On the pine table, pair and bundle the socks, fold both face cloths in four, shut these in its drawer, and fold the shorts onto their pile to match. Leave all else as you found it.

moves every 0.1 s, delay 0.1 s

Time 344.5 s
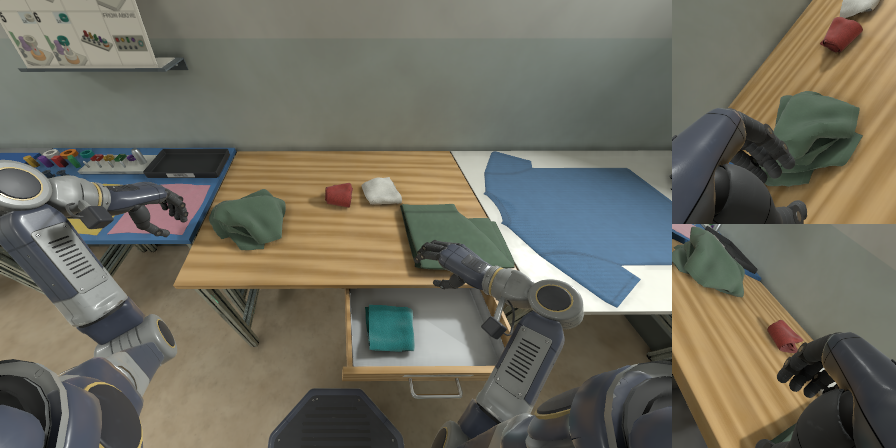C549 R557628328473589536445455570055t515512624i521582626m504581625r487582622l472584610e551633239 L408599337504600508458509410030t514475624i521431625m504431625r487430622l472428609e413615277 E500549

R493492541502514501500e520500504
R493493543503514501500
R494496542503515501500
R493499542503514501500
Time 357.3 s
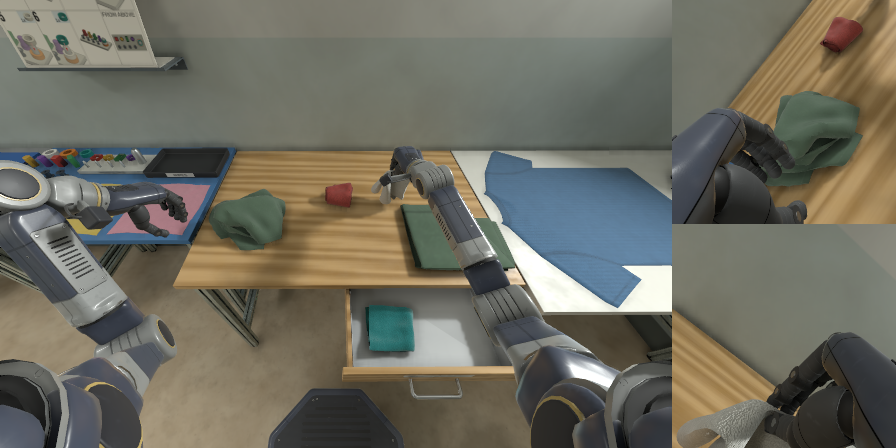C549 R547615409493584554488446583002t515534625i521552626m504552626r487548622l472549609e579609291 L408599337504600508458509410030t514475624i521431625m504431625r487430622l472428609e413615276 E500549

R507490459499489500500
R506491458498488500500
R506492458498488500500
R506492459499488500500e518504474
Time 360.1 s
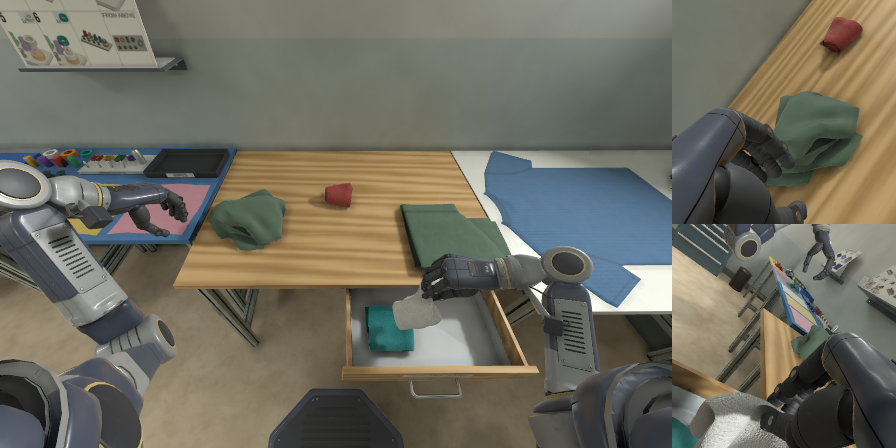C549 R553628309454589506412454511002t519534625i521553626m504549625r487547622l472549609e589624239 L408599337504600508458509410030t514475624i521431625m504431625r487430622l472428609e413615277 E500549

R500531496500497500500
R500521498500497500500
R501510498
hold
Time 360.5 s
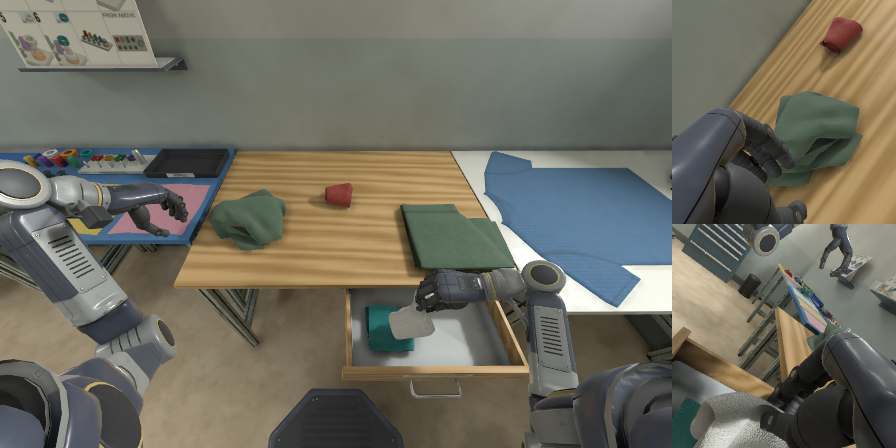C549 R553640308453588504412453507002t519535625i521553626m504549624r487547622l472549609e583627237 L408599337504600508458509410030t514475624i521431625m504431625r487430622l472428609e413615277 E500549

R500499499
hold
hold
hold
hold
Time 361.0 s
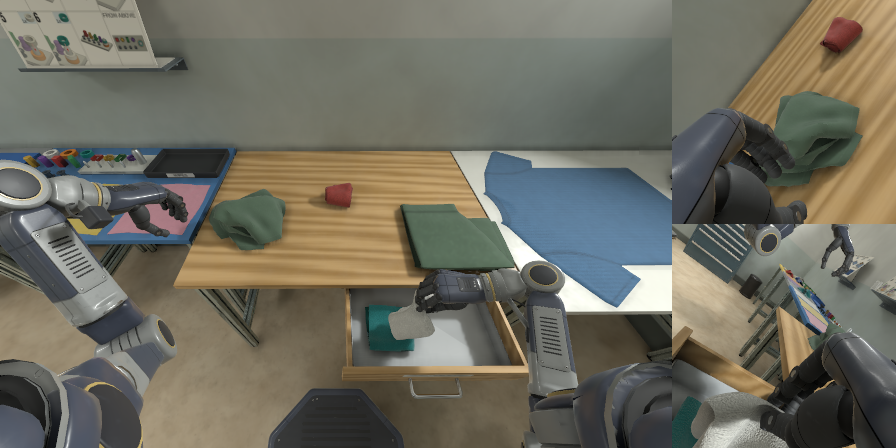C549 R553640308453588504412453507002t519534625i521553626m504549624r487547622l472549609e583627237 L408599337504600508458509410030t514475624i521431625m504431625r487430622l472428609e413615277 E500549

hold
hold
hold
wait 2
R500504499
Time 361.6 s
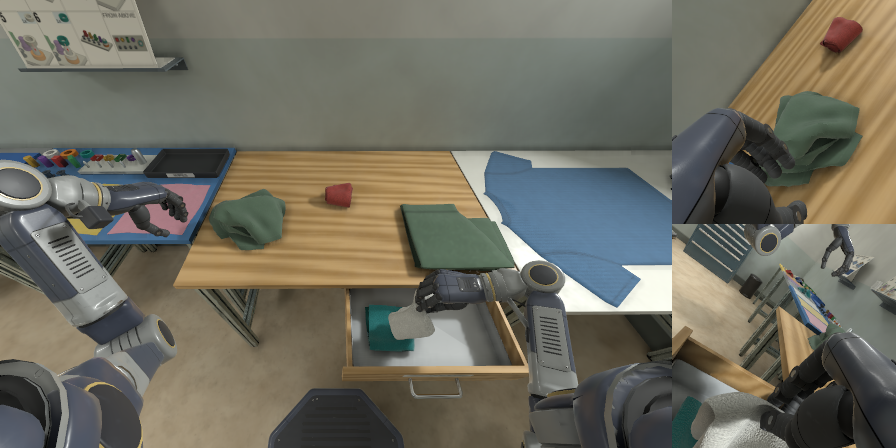C549 R553640308453588504412453507002t519534625i521553626m504549624r487547622l472549609e583627237 L408599337504600508458509410030t514475624i521431625m504431625r487430622l472428609e413615277 E500549

R501508499
R502513499500500501500
R502517499
R503518499501500501500
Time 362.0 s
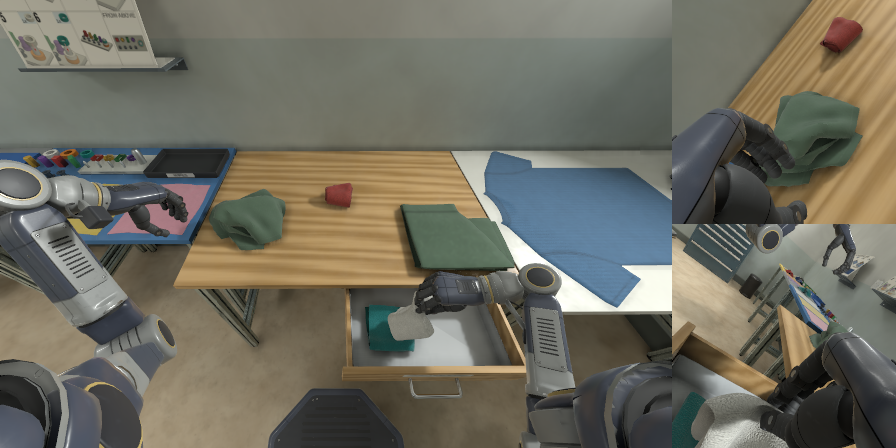C549 R553644308453588504412453507002t519535625i521553626m504549624r487547622l472549609e582627237 L408599337504600508458509410030t514475624i521431625m504431625r487430622l472428609e413615277 E500549

R505518499501500502500
R508517499500500501500
R510516499
R512515499500500499500e509496500
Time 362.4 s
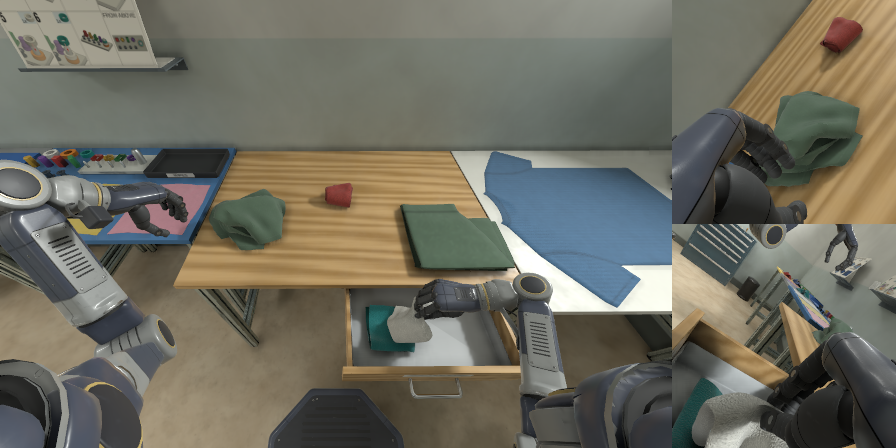C549 R555652308451587504413451507002t519535625i521553626m504549624r487547622l472549609e581628236 L408599337504600508458509410030t514475624i521431625m504431625r487430622l472428609e413615277 E500549

R514514499500500498500
R516512500500500498500
R516510500500500498500
R517509499500500497500
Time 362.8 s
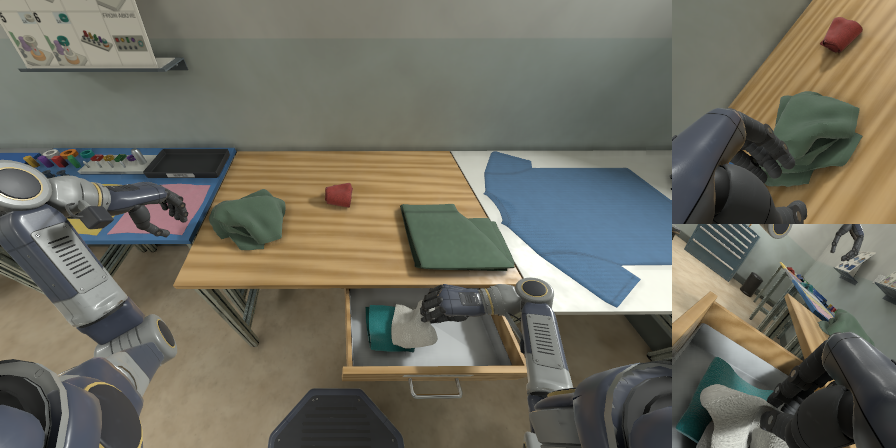C549 R562659308453588504412452507002t519535625i521553626m504549624r487547622l472549609e585626237 L408599337504600508458509410030t514475624i521431625m504431625r487430622l472428609e413615277 E500549

R518509499
R518509499500500497500
R517510499500500497500
R516510499500500497500
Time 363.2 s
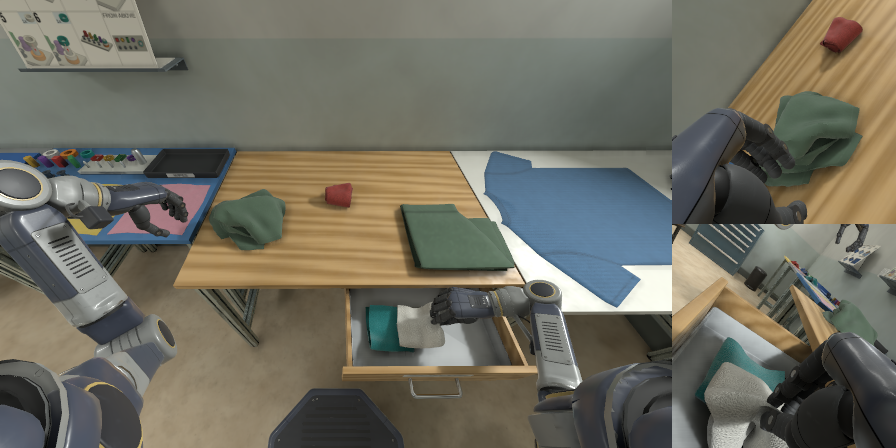C549 R569663308456589504411455507002t519535625i521553626m504549624r487547622l472549609e588624238 L408599337504600508458509410030t514475624i521431625m504431625r487430622l472428609e413615277 E500549

R514509499500500497500
R510507499500500497500
R507504499
R504502499500500499500
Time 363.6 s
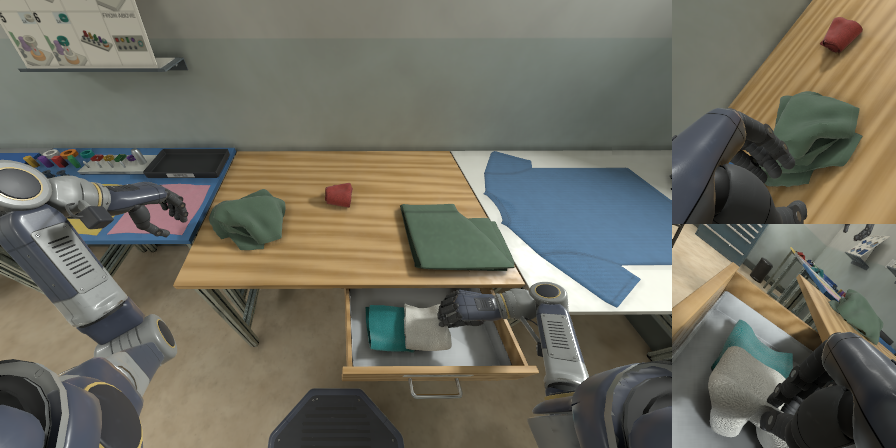C549 R575667308459591504409459507002t519534625i521553626m504549624r487547622l472549609e591623239 L408599337504600508458509410030t514475624i521431625m504431625r487430622l472428609e413615277 E500549

hold
hold
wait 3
R499500500
hold
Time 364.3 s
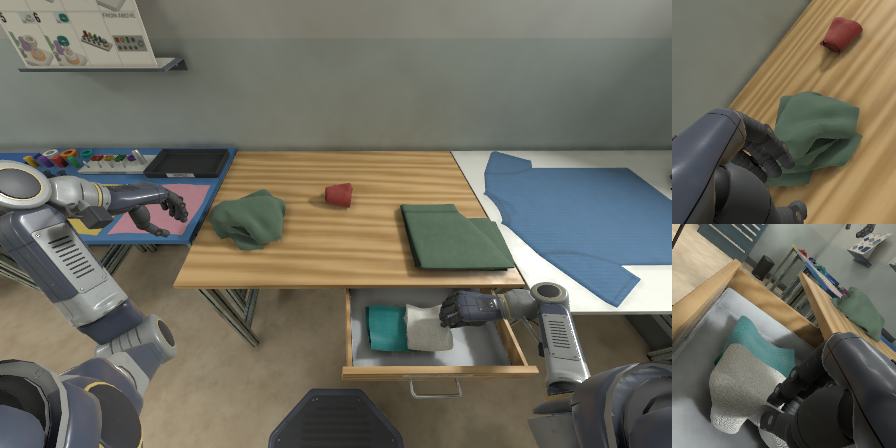C549 R576668308460591503409460507002t519534625i521553626m504549624r487547622l472549609e592622240 L408599337504600508458509410030t514475624i521431625m504431625r487430622l472428609e413615277 E500549

hold
R500499499
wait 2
R502501499500500499500
R505502499500500498500
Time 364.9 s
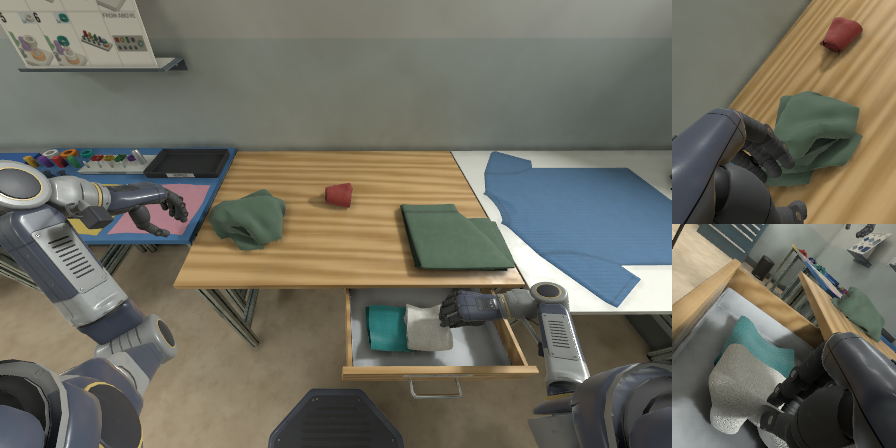C549 R576668308460592503409460507002t519534625i521553626m504549624r487547622l472549609e592623240 L408599337504600508458509410030t514475624i521431625m504431625r487430622l472428609e413615277 E500549

R508504499500500497500
R511506499500500496500
R512508500500500496500
R512509500500500495500e509494503
